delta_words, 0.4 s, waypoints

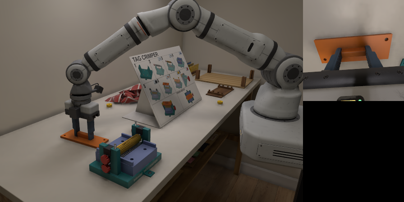R -229 416 794, 0 100 0, 90 0 -44, 51. Base. Camera 437, 1 34 94, 100 -2 0

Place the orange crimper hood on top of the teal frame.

R up 7 tipaway 0 close 10 B500500500
